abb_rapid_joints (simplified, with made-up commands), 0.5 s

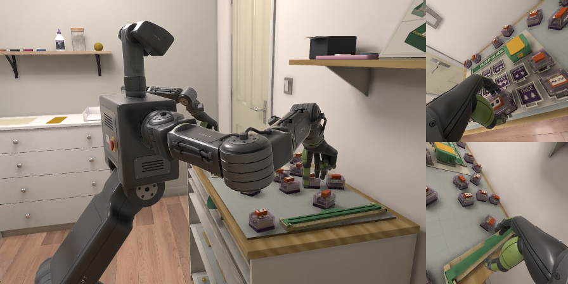R joints 104 89 -96 119 87 -61 12, 421 -356 1001, 0 0 -100, 94 35 0, 66, tips 15 6 125, 24 87 125, 6 88 125, -10 40 66, -21 39 59. L joints 112 74 -107 131 68 -74 58, 409 280 979, -8 8 -99, -100 4 8, 47, tips 15 -14 124, 24 -76 126, 6 -76 126, -10 -42 56, -22 -42 51. Torso joints 393. Base. Camera -257 -1013 1339, 46 85 -24, 88 -48 -1
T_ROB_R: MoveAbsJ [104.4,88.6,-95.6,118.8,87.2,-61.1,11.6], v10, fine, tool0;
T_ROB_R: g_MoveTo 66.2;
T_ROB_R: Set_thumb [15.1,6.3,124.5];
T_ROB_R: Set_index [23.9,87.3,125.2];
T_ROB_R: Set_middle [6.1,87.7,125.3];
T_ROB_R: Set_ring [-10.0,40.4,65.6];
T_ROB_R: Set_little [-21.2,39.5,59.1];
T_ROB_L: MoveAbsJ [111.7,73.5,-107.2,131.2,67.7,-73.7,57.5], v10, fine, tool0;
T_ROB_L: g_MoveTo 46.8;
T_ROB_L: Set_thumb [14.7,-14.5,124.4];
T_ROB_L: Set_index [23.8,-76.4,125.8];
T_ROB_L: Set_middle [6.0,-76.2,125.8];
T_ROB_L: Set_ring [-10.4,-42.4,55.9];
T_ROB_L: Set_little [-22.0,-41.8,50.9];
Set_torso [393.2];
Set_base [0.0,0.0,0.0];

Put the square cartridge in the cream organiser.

T_ROB_R: g_MoveTo 66.4;
T_ROB_R: Set_thumb [15.2,6.4,124.6];
T_ROB_R: Set_index [23.8,87.1,125.2];
T_ROB_R: Set_middle [6.1,88.3,125.4];
T_ROB_R: Set_ring [-10.1,40.3,65.6];
T_ROB_R: Set_little [-21.0,39.8,58.6];
T_ROB_L: MoveAbsJ [106.4,80.0,-107.8,113.8,75.0,-60.7,22.0], v300, fine, tool0;
T_ROB_L: g_MoveTo 32.0;
T_ROB_L: Set_thumb [15.7,-29.2,122.5];
T_ROB_L: Set_index [22.8,-67.6,124.5];
T_ROB_L: Set_middle [6.0,-67.3,123.8];
T_ROB_L: Set_ring [-10.7,-42.6,55.6];
T_ROB_L: Set_little [-21.6,-41.7,51.1];
Set_base [-0.2,0.1,0.0];
